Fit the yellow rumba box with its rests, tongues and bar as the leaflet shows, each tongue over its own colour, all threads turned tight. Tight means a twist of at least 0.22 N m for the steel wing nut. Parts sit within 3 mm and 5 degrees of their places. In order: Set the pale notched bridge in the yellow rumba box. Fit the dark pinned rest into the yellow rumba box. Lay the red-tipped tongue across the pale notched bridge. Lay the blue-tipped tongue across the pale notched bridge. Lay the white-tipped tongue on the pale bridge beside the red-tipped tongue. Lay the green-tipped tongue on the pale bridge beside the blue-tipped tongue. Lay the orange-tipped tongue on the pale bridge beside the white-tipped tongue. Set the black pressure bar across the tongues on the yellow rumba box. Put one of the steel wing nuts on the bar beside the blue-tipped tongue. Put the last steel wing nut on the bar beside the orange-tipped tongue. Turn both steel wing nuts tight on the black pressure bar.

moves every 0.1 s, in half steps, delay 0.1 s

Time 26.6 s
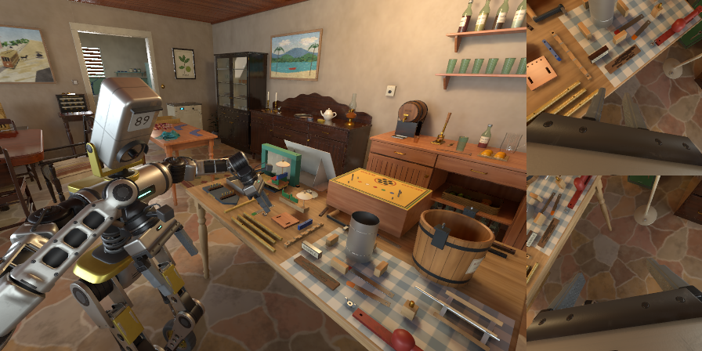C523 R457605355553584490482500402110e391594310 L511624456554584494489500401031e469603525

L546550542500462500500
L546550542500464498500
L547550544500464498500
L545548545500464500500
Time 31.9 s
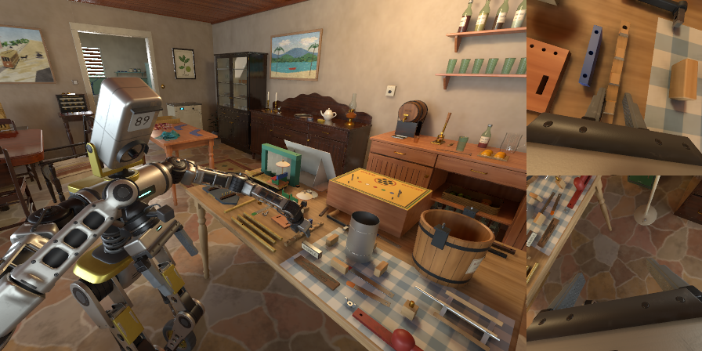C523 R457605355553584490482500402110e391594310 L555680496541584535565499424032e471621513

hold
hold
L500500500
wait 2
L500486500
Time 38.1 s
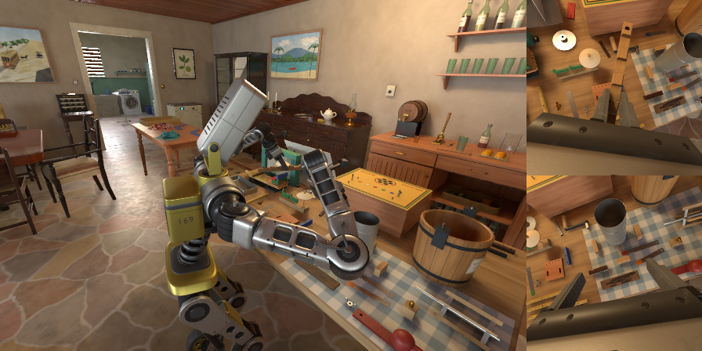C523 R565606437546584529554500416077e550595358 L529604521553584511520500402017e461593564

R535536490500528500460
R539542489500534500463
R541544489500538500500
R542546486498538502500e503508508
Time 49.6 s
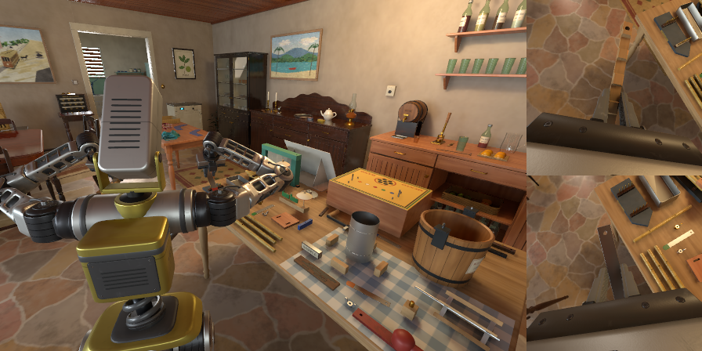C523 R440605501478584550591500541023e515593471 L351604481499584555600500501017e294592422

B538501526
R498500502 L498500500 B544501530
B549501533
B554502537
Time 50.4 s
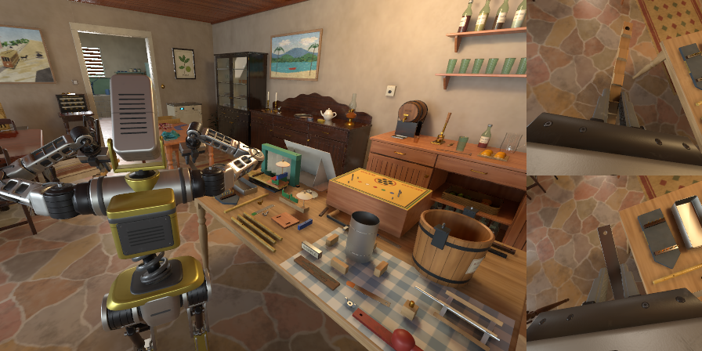C523 R403605544468584544581500559023e480593533 L320604506488584553598500521017e275592438

B570503548
B572503549
B572504549
B572504549
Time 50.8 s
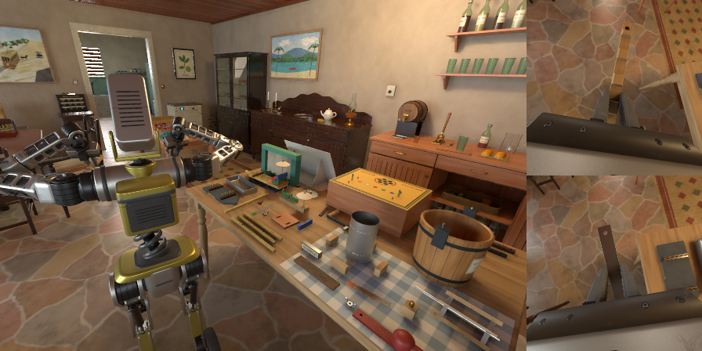C523 R371605570462584539571500570023e449592571 L295604520480584551593500536017e261592446

B571503548
L500500498 B570503548
B568503547
B566503545
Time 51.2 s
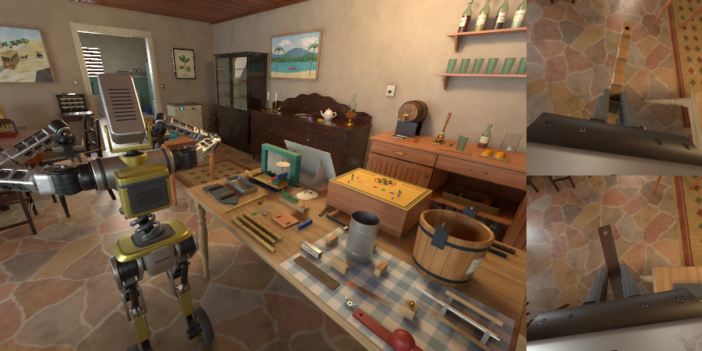C523 R336605591457584533560500580023e413592603 L267604530473584547587500549017e245592452

B562502542
B558502539
B553502536
B549502533
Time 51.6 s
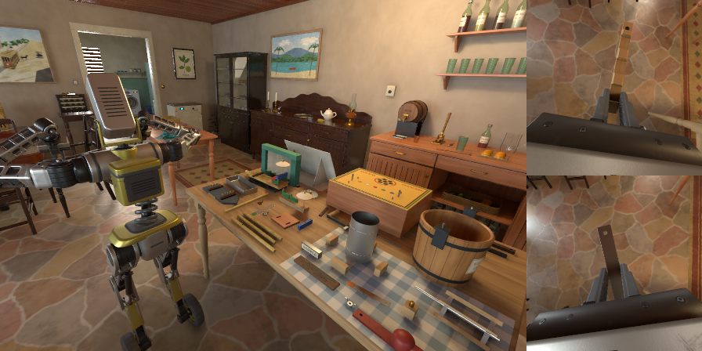C523 R303605604453584527550500587023e380592625 L243604536468584544580500560017e231592455

R502498500 B543501530
B537500526
L502498500 B531500521
B525501517
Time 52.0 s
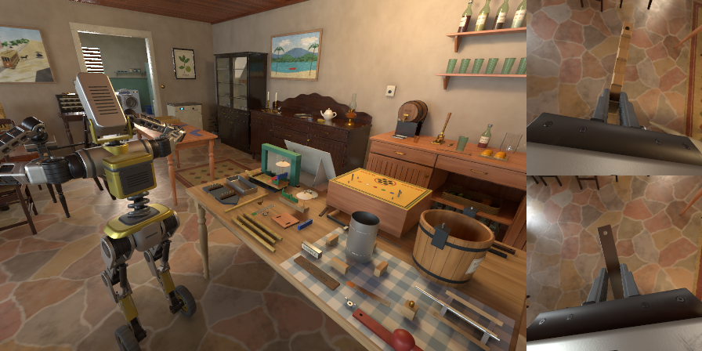C523 R281605611451584523542500591023e357592638 L226604538464584541575500566017e222592456

R502500500 L500500502 B518501512
B511500508
B505499503
B503500499
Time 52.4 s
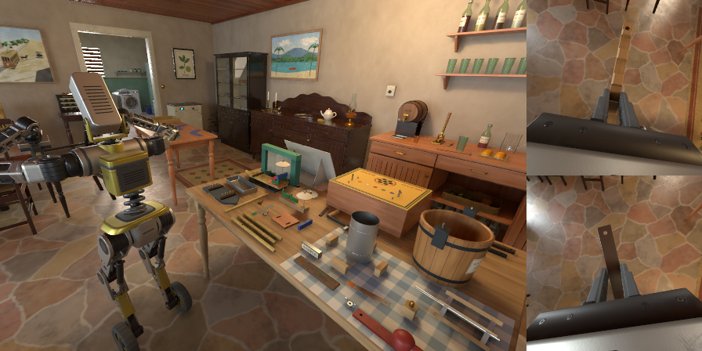C523 R272605613450584521539500592023e349593642 L220604538463584539573500569017e219593457

B506500495
B511500492
B517500488
B522500485
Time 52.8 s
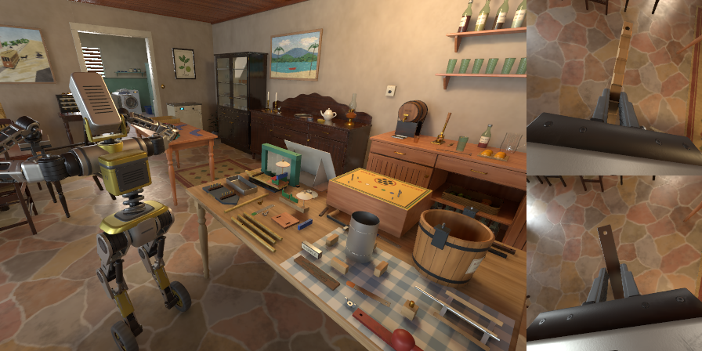C523 R271605616450584522541500591023e349593644 L218604542463584540574500567017e214593462

B526499482
B530499478
B535499475
R500500502500502500500 B539499472
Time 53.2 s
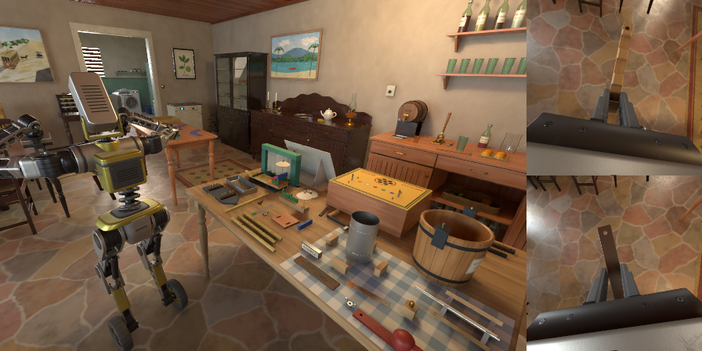C523 R268605627452584525546500589023e347593650 L210604556466584542578500563017e201593478

B542499470
B546499467
B550499464
L500500502 B554498461
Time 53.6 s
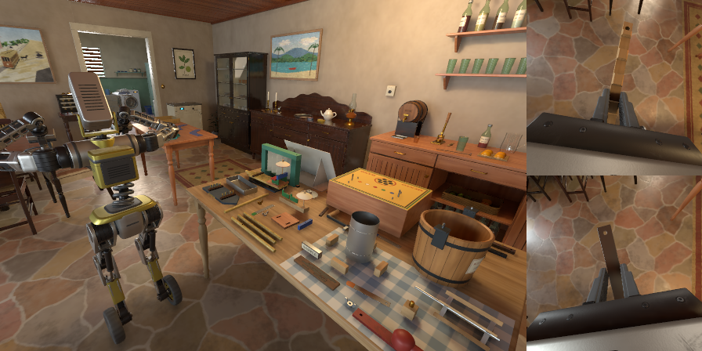C523 R264605644454584530555500584023e344592661 L200604580470584545583500555017e182592503

B557498459
B560497457
B562497455
B565497453
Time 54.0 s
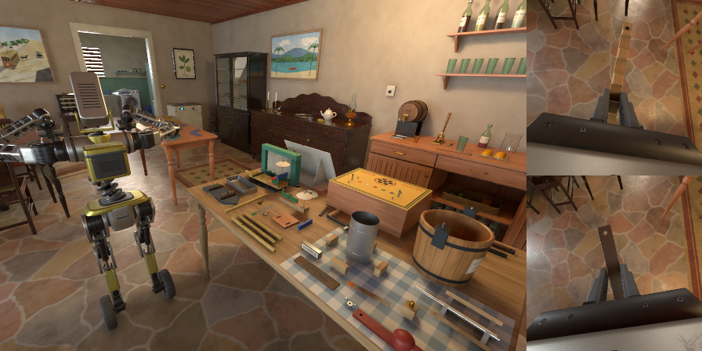C523 R261605668459584536565500576023e343592674 L189604612476584549590500544017e162592540

B567497452
B569497451
B571497449
R502500500 B573497448
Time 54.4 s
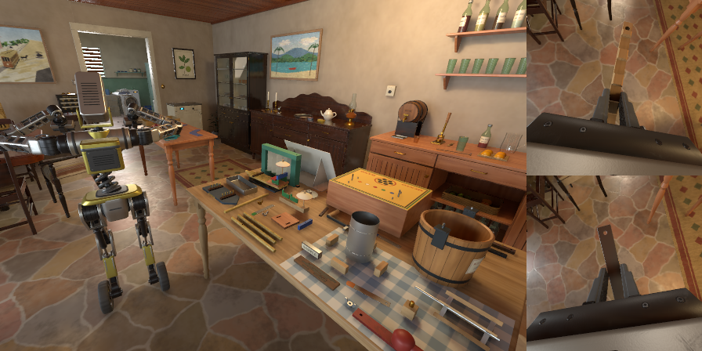C523 R262605696464584542576500565023e344592690 L182604651483584552595500530017e144592584

B573496447
B574496447
B574496446
B575497446
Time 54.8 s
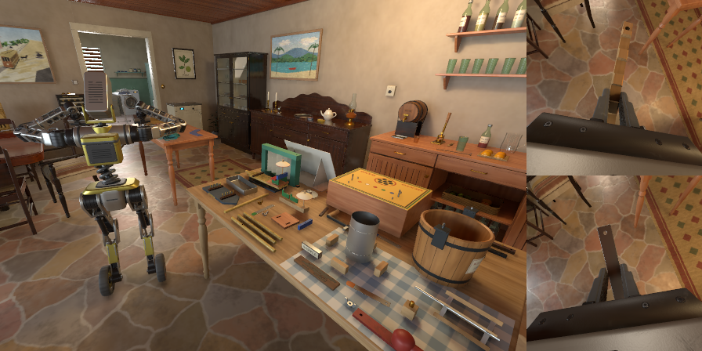C523 R267605726472584547585500552023e347592707 L182604695492584554599500515017e133592635

B575497446
B574496447
B573496448
B572496448
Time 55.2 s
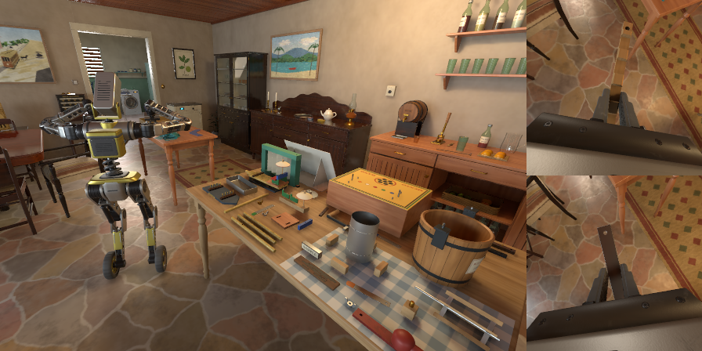C523 R277605755480584551593500538023e353593723 L188604738501584554600500498017e130592687

B571497449
B570497450
B568497451
B565497453
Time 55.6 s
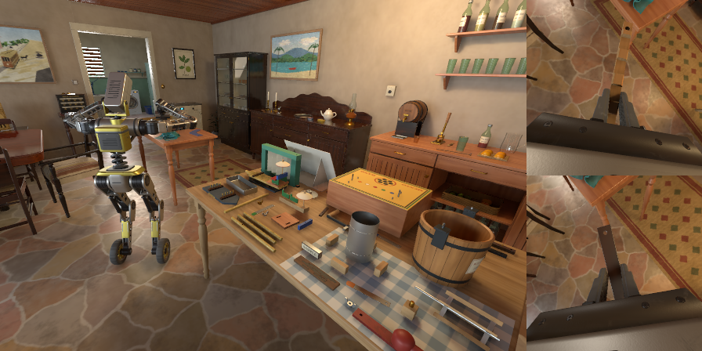C523 R291605781488584553597500523023e361593737 L200604778509584554599500483017e135592735

B562498455
B560498457
B557498459
B554498462
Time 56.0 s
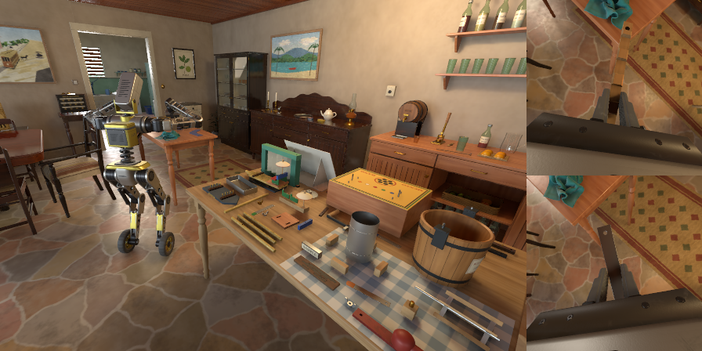C523 R307605801495584554600500510023e370593748 L216604810516584552595500470017e146592776

B550498464
B546498466
B543499469
B539499472
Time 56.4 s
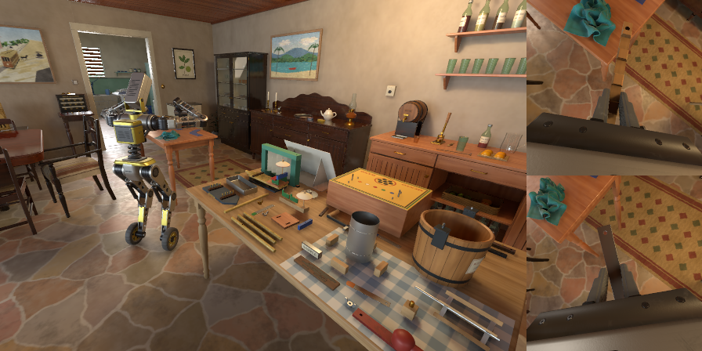C523 R321605815501584555600500499023e378593756 L232604834522584550591500460017e158592807

R498498500 B535499475
B530499478
B526500482
R498500500 L498498498 B521500485
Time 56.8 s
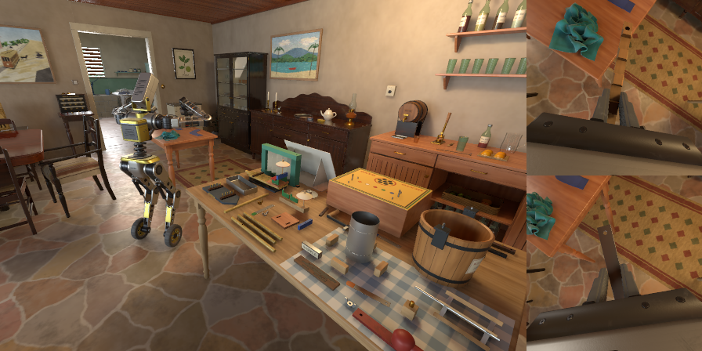C523 R331605824505584554600500491023e383592761 L244604850525584548588500453017e167592827

B517500488
B512500491
B507500495
R500498498
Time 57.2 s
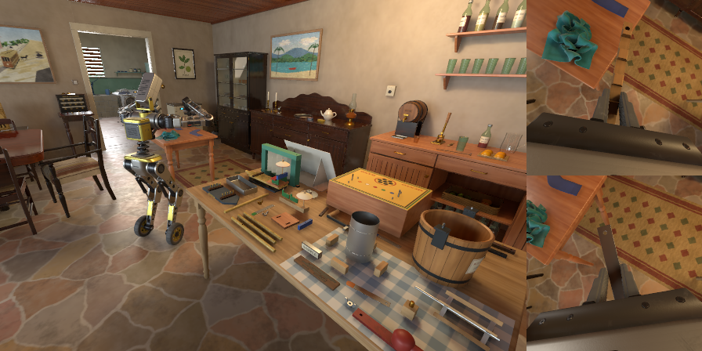C523 R336605829507584554599500488023e385592763 L250604857527584547587500450017e171592834

B502500499
B505500497
B509500494
B512500492
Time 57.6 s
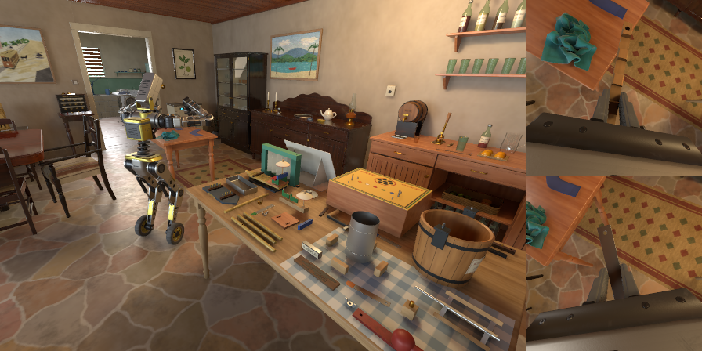C523 R337605829507584554599500487023e386592763 L251604858528584547586500449017e173592837

B516500490
B519500488
B523500486
B526500484
